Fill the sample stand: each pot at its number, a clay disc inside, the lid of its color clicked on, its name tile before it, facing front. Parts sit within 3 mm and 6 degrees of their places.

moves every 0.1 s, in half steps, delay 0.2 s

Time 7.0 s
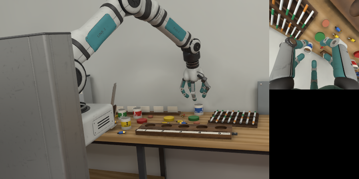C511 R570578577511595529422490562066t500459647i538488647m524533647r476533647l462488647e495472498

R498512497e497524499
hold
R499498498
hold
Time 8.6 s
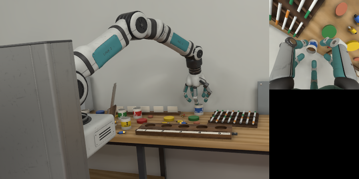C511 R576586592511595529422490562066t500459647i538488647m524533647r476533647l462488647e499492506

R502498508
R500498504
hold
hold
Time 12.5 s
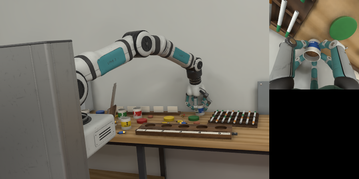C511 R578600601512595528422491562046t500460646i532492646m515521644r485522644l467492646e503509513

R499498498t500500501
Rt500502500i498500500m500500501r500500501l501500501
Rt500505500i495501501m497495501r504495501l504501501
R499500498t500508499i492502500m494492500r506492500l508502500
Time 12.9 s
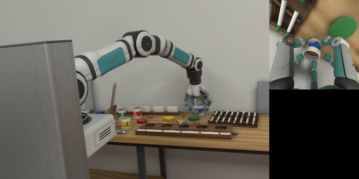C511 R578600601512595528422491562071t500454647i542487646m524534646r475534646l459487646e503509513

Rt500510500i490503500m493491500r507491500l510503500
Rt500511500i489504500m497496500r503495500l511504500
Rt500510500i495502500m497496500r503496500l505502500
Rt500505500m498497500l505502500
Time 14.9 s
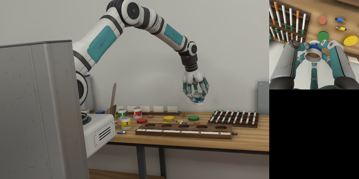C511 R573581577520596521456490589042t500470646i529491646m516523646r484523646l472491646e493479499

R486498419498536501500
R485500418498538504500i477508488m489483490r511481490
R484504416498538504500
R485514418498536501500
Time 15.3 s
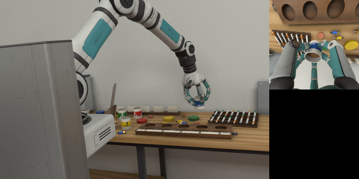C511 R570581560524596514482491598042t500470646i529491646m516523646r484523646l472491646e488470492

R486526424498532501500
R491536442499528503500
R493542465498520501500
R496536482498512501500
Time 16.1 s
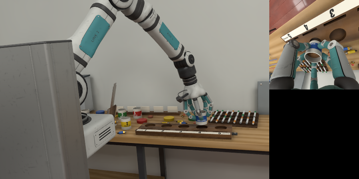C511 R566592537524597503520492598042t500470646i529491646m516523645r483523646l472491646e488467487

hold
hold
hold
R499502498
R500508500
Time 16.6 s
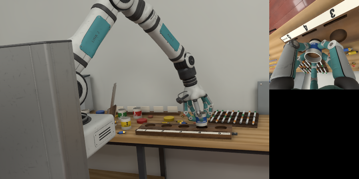C511 R566593537524597502520493598042t500470646i529491646m516523645r483523646l472491646e488468487

R500510500
R500508500
R499508498
R499508498
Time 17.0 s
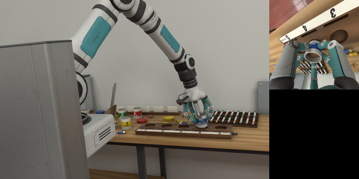C511 R566595537524597502520493598042t500470646i529491646m516523645r483523646l472491646e489469488

R499510498
R499510498
R499508498
R499504498
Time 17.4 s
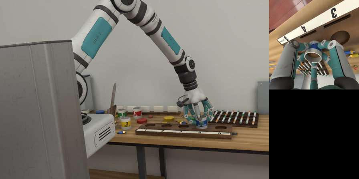C511 R566598538524597502520493598042t500470646i529491646m516523645r483523646l472491646e490470489

R499502498t500511495i482506491m491487493r509486493l516505493
Rt500504499i494502498m497496498r503495498l506502498
Rt500499500i501500500m501500500r499500500l499500500
hold
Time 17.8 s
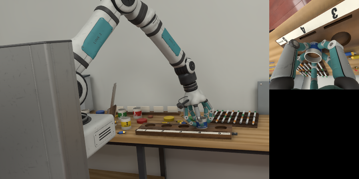C511 R566599537524597502520493598042t500470646i529491646m517523646r483523646l471491646e491470489

Rt500499500m500501500r500500499
Ri500500499m500501500r500500499l500500499
Rt500497500i502499500m501502500r499502500l498499500
Rt500496500i504499500m503503500r498503500l496499500
Ri503499500m502502500r498503500
Rt500499500m502503500r498503500
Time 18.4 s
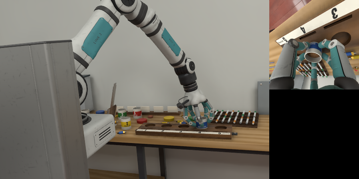C511 R566599537524597502520493598049t500466646i532490646m518525646r482525646l469490646e491470489

Ri501499500m502503500
Rt500499500r499502501
Rt500499500
Rl499500500
Rr499501500
hold
R496492498
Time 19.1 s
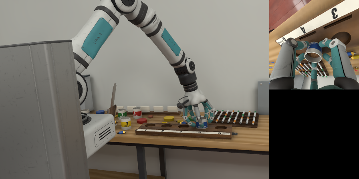C511 R566599537524597502520493598058t500463646i535489646m521529646r479530647l465489646e491470489

R492482498
R487466498499500503500
R478454499500500504500t500498500i503499500m502502500r499501500l498499500
R464446506502496508500t500496500i504499500m503504500r498503500l496498500
R443448511503494512500
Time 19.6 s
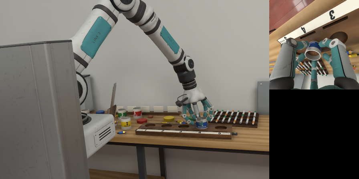C511 R565595537524597502520493598058t500463646i535489646m522530646r478530646l465489646e489468488

R424460521502492515500
R410474529504492518500
R403488533506490522500
R402496536505488523500
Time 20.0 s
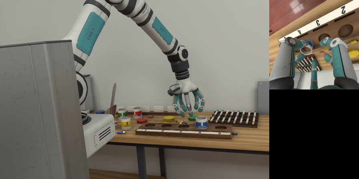C511 R553585540516599505517493598066t500459646i538488647m524533646r476533647l461487646e481462484

R401500537505488523500
R401500537506490525500
R401498534506490525500
R401498534506488525500
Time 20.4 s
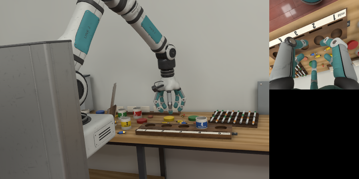C511 R532584548500600509510491599066t500459646i539488647m524533646r476533647l461487646e475460485

R401500537506488525500
R402500536507490524500
R408500533506490522500
R415502530504492518500
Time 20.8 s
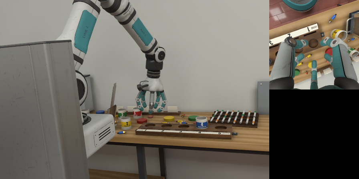C511 R510584557482598512504489599066t500459646i539488647m525533646r476533647l461487646e471459487

R431504526504494514500
R446506519503496510500
R464508510502496508500
R480508505
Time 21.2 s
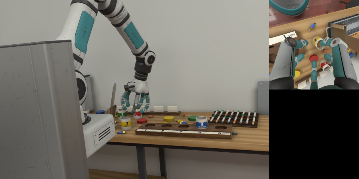C511 R491584564469594513500486599066t500459646i539488647m525533646r476533647l461487646e468459490

R492504502
R496502500
hold
hold
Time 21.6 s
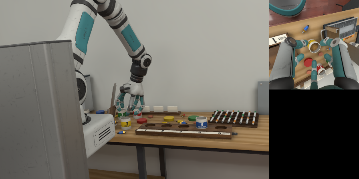C511 R485586566465593513498485599066t500459646i539488647m525533646r476533647l461487646e468460492

hold
hold
hold
R503498498
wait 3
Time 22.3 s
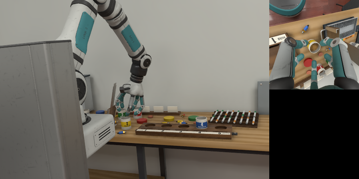C511 R485586566465593514498485599066t500459646i539488647m525533646r476533647l461487646e468460492

R497504502t500501500i499500500r501499500l501500500
R494514506498500501500t500504499i494502499m497496499r504495499l505502499
R489528513495498503500t500501500i500500501m500500501r500499500l500501500
R488542519493498504500t500499500i501500500m500500501r499501500
R491548515l498499501
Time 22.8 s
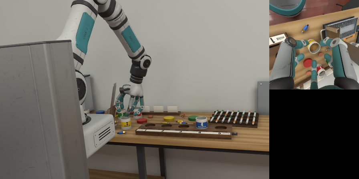C511 R485588567465593513498486599064t500460646i537488646m524533646r477532646l462487646e468461493

R496548505498500501500
R499536498
R501522497
R501510497
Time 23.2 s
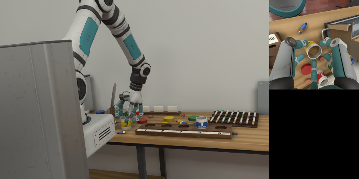C511 R483598570463592509497489599065t500460646i538488646m524533647r476533646l461487647e471467501

hold
hold
Rt500501500i499500500m498498500r501499500l502501500
Rt500504500i495501500m496495500r503496500l505502500
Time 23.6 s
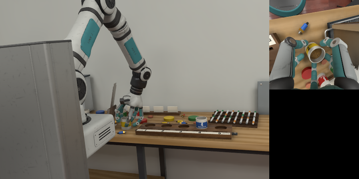C511 R483601570463592509498489599066t500459646i538488646m524533647r476533646l461487647e472469503

Rt500508500i492502500m495493500r505493500l508503500
Rt500510500i490503500r506492500l510503500
Rt500504500i495502500m497495500r503496500l505502500
Rt500504500i495502500m497495500r503496500l505502500
Rt500501499i496501498m497497498r501498499l504501498
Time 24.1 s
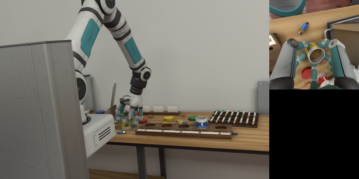C511 R483601570463592509498489599051t500467646i532489647m520527647r480527646l468490647e472469503

Rt500507498i488504495m493490495r506491496l513504495
Rt500512494i480507490m488483490r511484491l520507490
Rt500515493i478508489m487481489r513482489l524508488
Rr513483490
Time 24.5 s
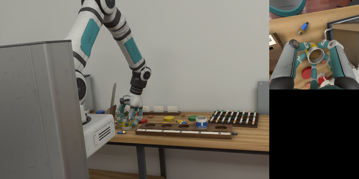C511 R483601570463592509498489599046t500470646i530490646m518525647r482524646l470490647e472469503

Rt500513494
hold
hold
R502492499
R503482498
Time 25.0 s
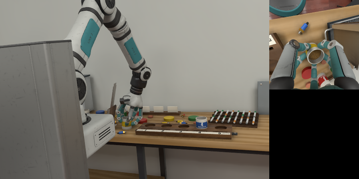C511 R483601570463592509498489599043t500471645i528490646m518524646r483524646l471491646e472469503

R509464495500504500500
R515450493499508498500
R528440488499514498500
R542436481499522498500
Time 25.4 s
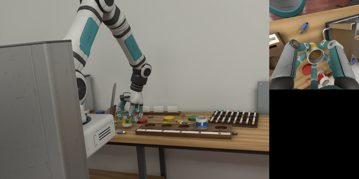C511 R484596569464593510500489599043t500471645i528490646m518524646r483524646l471491646e471467501

R562442474499528498500
R575454469498530497500
R586472464498532497500
R591486461498534497500
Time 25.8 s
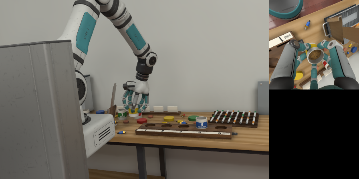C511 R495584565467593515517490598043t500471645i528490646m518524646r483524646l471491646e470461492

R594496459498536497500i480507490m488483491
R594506459497536495500
R585520462495532496500
R570532469498526497500
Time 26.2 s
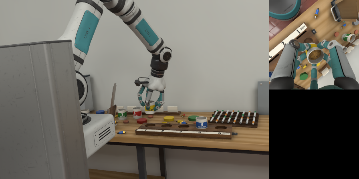C511 R515581557474594521541491591043t500471645i528490646m518524646r483524646l471491646e475460486

R548540478498520497500
R527540486499514498500
R512532493499510498500
R502522496
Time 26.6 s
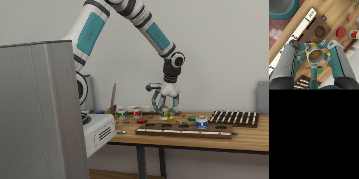C511 R529589552480595523557492582043t500471645i528490646m518524646r483524646l471491646e482463486

R497512499
R497504499
R499500498
hold
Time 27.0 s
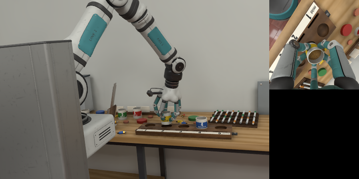C511 R530593552481595524559492580043t500471645i528490646m518524646r483524646l471491646e484465487

hold
hold
R499502498503500501500
R499508498
R501510497503502501500
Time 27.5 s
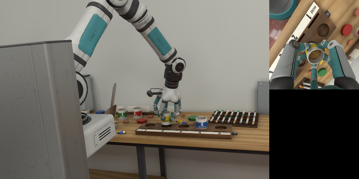C511 R529594552481595524559492580043t500471645i528490646m518524646r483524646l471491646e484465487

R499510498
R499510498
R499510498
R499508498
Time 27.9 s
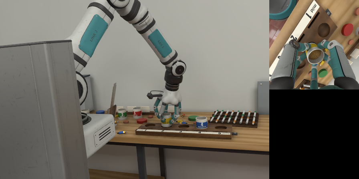C511 R529596551481595526560491580043t500471645i528490646m518524646r483524646l471491646e485466488

R499508498
R499508498
hold
R499500498t500508496i488505495m493490495r507489494l515504493
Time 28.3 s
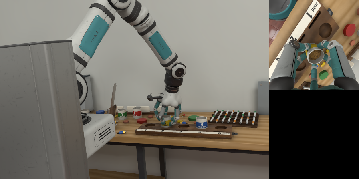C511 R529599551481595525560491580043t500471645i528490646m518524646r483524646l471491646e486467489

R499500498t500501499i498501499m499498499r501498499l503501499
Rt500499500i501500500m500501500r500501500l499500500
Rr500501500
Rt500499500m501500500
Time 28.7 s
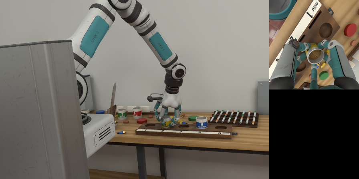C511 R529599551481595525560491580045t500470645i529490646m518525646r482524646l470490647e487467489

Ri501500500m501500500r500501500l499500500
Rt500496500i503499500m502503500r498503500l497499500
Rt500497500i504499500l496499500
Ri503499500
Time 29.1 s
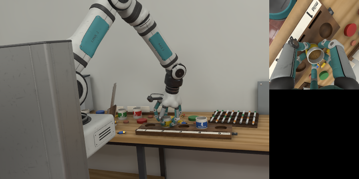C511 R529599552481595525560491580048t500469645i531490646m519526646r482526646l468490647e487468489

Rt500498500m501502500r498502500
Rt500498500i501500500m501501500
Rt500498501
hold
Rt500499501
Ri501500500
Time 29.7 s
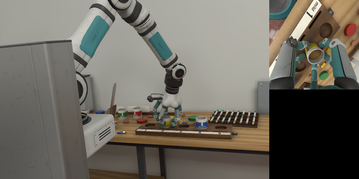C511 R529599552481595525560491580057t500463647i535489646m521529646r479529646l465489647e487468489

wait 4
R500492496
R501482495
R504466491
R505454490t500498500i502499500m501502500r499502500l499499499
R501448497497500499500t500496500i504499500m503504500r497504500l496498499
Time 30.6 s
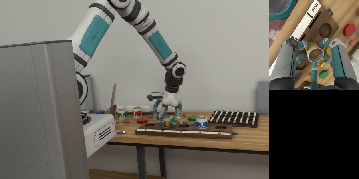C511 R530597551481595526560491580057t500463647i535489646m521529646r479529646l465489647e486467488

R494450513496500498500
R480460533495500496500l497499500
R467472550492502495500
R457486568491502494500
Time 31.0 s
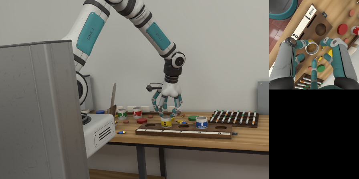C511 R529587552482595524560491580065t500459647i539488646m524533646r476533646l461487646e482463485

R448494581491502494500
R444500585491502494500
R444502588490502492500
R443502591489502493500
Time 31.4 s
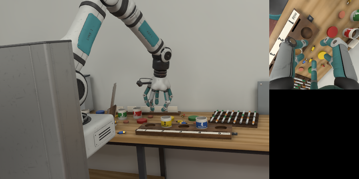C511 R520584568487598517561494579067t500459647i539488646m524533646r476533646l461487646e476463491

R442502589489502493500
R444502588490502492500
R445502587490502492500
R448502581491502494500
